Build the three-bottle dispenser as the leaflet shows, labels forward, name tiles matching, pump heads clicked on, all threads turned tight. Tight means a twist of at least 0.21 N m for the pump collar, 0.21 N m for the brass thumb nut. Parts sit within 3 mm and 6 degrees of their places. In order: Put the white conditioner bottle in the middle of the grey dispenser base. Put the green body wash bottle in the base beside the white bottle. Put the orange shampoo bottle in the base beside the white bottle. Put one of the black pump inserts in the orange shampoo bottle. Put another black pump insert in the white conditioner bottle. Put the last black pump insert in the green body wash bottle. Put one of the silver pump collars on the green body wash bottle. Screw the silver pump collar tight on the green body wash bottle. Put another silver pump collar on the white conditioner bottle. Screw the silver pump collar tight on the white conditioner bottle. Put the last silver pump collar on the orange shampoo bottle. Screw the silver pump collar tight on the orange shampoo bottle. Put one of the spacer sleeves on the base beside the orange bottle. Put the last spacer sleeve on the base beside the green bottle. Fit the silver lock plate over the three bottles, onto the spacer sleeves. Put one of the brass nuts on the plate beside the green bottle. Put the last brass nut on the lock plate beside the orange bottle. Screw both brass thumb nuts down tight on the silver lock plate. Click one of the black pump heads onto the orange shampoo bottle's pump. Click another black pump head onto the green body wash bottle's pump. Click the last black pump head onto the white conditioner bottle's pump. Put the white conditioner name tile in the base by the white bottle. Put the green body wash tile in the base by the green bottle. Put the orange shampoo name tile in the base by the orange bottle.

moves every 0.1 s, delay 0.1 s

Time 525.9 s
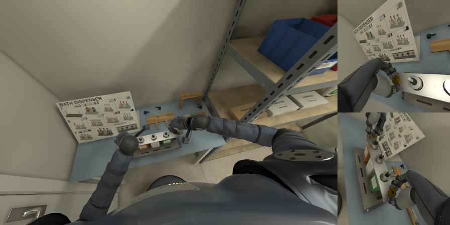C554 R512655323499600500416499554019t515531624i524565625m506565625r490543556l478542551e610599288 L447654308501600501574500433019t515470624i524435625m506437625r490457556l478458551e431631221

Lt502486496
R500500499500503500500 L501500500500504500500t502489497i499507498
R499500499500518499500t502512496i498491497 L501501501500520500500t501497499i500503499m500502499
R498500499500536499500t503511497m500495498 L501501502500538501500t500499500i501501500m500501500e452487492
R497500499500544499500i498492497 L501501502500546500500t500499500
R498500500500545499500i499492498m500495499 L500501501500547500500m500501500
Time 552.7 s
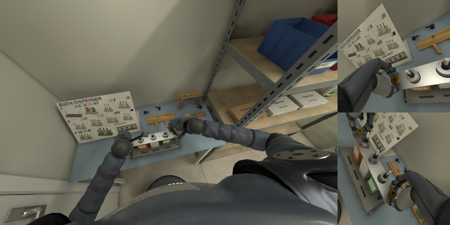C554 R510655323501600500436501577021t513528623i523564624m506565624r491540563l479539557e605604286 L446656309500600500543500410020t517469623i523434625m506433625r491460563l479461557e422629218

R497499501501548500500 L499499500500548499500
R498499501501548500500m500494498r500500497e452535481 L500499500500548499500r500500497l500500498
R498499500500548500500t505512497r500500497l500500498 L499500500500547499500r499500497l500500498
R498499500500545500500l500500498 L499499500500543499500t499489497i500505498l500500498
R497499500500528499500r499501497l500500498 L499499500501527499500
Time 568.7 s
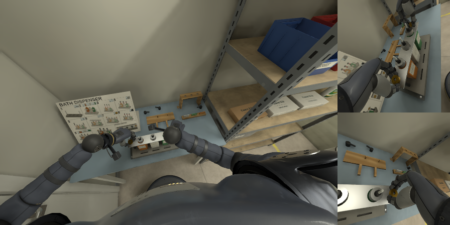C554 R509656323500600500530500596019t517531624i524563625m506568626r490541557l479541552e576626273 L445656308501600500443501418021t515470624i525433626m506436625r490459557l478459551e384604224

R500500499500496500500t500497500i500503500m500503500 L500500499500496500500t500503500i500497500m500497500
R500500499500481500500t500495500i500504500m500504500 L501500499499477500500t500503500i500497500m500497500
R500500500500465500500t499494500i500505500r500499502l500500502e540481513 L501500500499457500500
R502499500500457500500m500501499r499501505 L502499500500448501500t500502500i500499500r500500501l501500501
R503499500500456500500t498497500m500498499r499500505l501499505 L502499500500446501500m500499500r500500502
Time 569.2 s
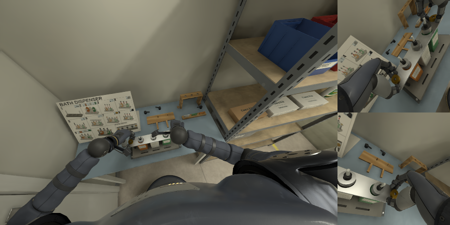C554 R509656323501600500493500600030t517526624i524568626m506573626r491539558l478540553e586622276 L446656308501600499483500401028t515473624i525429626m506432625r490459557l478459552e392612220

R502500500500456501500i500501500r499500504 L500500501500446501500t500502500r500500503l501501503
R500500501500455501500t499504500i500495500m500496500r500500505l500500505e536461523 L499500500500446501500t500497501i499505500m500503501r500500508l500501507
R500499501499455501500i500494500m500496500 L499500500500446501500i499506500l500501506e568523515
R500499501499459501500t500505500m500496500 L500500500499450501500t500496500i499506500m500504500
R501499502500475501500t500499500m500495500 L501500500499469501500i499502499m500501499r500500501
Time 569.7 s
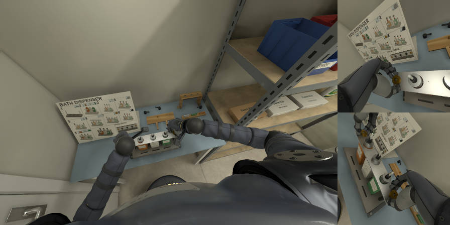C554 R509656323501600500421501561025t516526625i524565626m506568625r490540566l478539560e605603288 L445656308501600500574499433025t515473625i524433626m506434626r490460566l478461559e427630220

R501499503500494501500t499504499i500498499m500499500l501500500 L501500501500492501500t501492497i499503498m500503498r500500498l501500499
R499499501500516501500t499509498i500496499m500498499r500500498l501500498 L499500501500520501500t502487496i499506498m500505498r500500497l501500497
R497499499500535500500t500515496i499494498m500497498r500500497 L498500500500543500500e447489484
R497499499500544500500t501515496l501500497 L498499499500552500500i500506499r500500497l501500497
R497499500501546500500t502514496i499495498m500494498r500500497 L498499500501554500500t501488497i499507499r500500497l500500498
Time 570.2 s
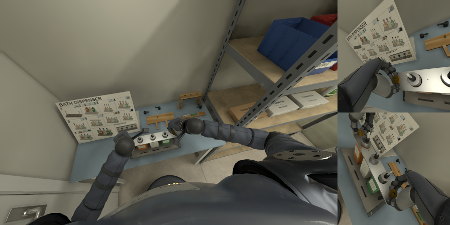C554 R509656323501600499435501576020t514528624i523561625m506566625r490540564l479539558e604604287 L445656308500600500556500417020t516470624i524434625m506436624r490460563l479461557e425630220

R497499501501546500500t503513497m500493498r500500497l500500497 L499500501501555499500t499489497i499508498m500504499l500500498e428464498
R498499501501545500500 L500500500500555499500r500500497l500500498
R498499501500545500500r500500497l500500498e451528485 L500500500500554499500t500488497i499508498l500499498
R498499500500543499500t502509498i500497499m500495498 L500499499500550499500t501491498i499506499
R498499499500526499500t501503499i500499500m500498499r500500501 L499499499500531499500t501497500i500502500m500501500r500500501l500500501
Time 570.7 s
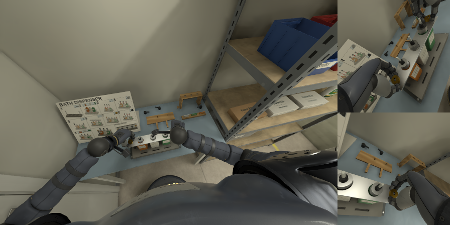C554 R509656323500600500514500599018t514530624i523560624m506566625r491540560l479539555e584623275 L446656309499600500458500409020t514470624i524434625m506436625r491460559l479460553e390611221

R499499499t500499500i500501500m500501500l500500501 Lt501501500i500499500m500499500
Rt500497500i500502500m500501500 L500499499500501499500t500503500i500498500m500498500
R500499498500497500500t500496500i500504500m500502500 L500500499500495499500t499504500i500497500m500497500
R500500499500481500500t500496500m500502500 L501500499500477500500m500497500
R500500500500465500500i500503500e541481513 L501500499500458500500
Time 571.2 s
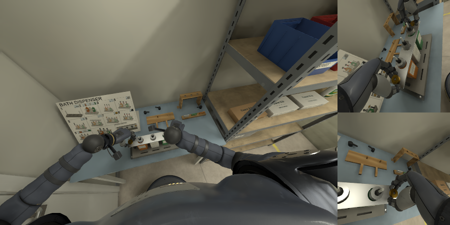C554 R508656323500600500523500597025t514527624i524563624m506570625r491540561l479539555e577626274 L445656308500600500450500414026t515473624i524430626m506433625r491460560l479460555e384604225

R502499500500457500500i500503500l500500501 L501500500500448500500
R502499500500456500500t501499501i500504501r500500502l500500502 L501500501500446500500t500501500r500500501
R502500500500456501500i500504501 L501499501500446501500
R500500500500455501500t501504500i500499501m500496500r499500504l500500503e537461523 L500500500499446501500t500496500i500506499m501504500r499500505l500501505
R500499500499455501500t501505500i500496500m500495500 L499500500499446501500t501497500i499503499m500501500
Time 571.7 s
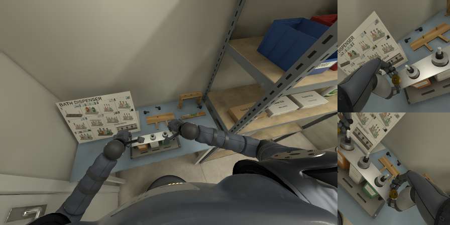C554 R509656323501600500445500584030t514524625i524569625m506571625r491540563l478539557e598612282 L445656308501600500542500409029t515474624i524430626m506432625r491460561l479460555e411625217

R500499501499459501500i500495500m500495500 L500499500500450501500t501492499i499505499m500503499r500500502l500500502
R501499502500475501500i500499500m500500499 L501499500500469501500t501499500i499500500m500501500r500500502l500500501e537507516
R501499502500494501500t500507498i500499499m500499499r500501499l501500499 L501500501500492501500t501494499i500503500m500503500r500499500
R499500501500516500500t499512496i499497498m500497498r500500497l501500497 L499500501500520501500t501491498i500506499m500504499r500500497l501499498
R497499501500535500500t499514495i499495498m500495498 L498500501500543500500t501494498i500504499m500502499r500500497l501499497
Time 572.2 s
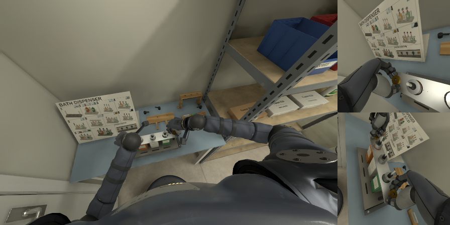C554 R509656323501600500415501553022t517528625i524564625m506566625r490540565l479539559e607599291 L445656308500600500582500443022t515471624i523433625m506436625r490460565l478461559e435632223

R497499501501544501500t500513496r500500497 L498500500500552500500r500500497e433480485
R497499502501546500500i500497500m500495499r500500497l501501498 L499500500500554500500t500494498i499504499r500500497l500500498
R497499502500546500500l501501498 L499500501500554499500t499493498m500502499l500500498
R498499502501546500500t503512497m500494498r500500497l500500498e455533483 L500500500500554499500t499492498i499507498m500503499r500500497l500499498
R499499501501546499500m500493498r500501497l500500498 L500500500500555499500t500490498m500504499r500499497l501499498
